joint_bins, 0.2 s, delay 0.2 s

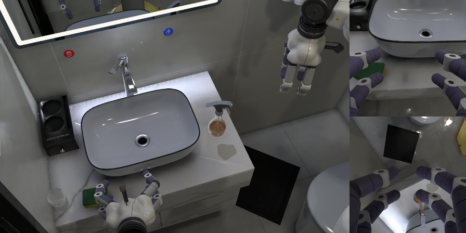R joints 116 32 -110 72 -68 92 68, 831 -348 1010, 0 0 -100, -85 53 0, 37, tips 30 -31 234, 29 31 234, -29 31 234, -29 -31 234. L joints 15 18 -10 135 13 -90 107, 729 319 836, 82 -11 -56, -12 -99 2, 116, tips 29 71 234, 29 -71 234, -29 -71 234, -29 71 234. Torso joints 514. Camera 144 326 2032, 55 -18 -81, -34 -94 -3

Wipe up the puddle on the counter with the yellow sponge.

128 128 128 128 128 128 128 47 128 128 128 128 128 128 128 128 128 128 128 128 101 136 139 124 123 179 130 147 128 128 128 128 128 128 128 128 128 128 128 128 129
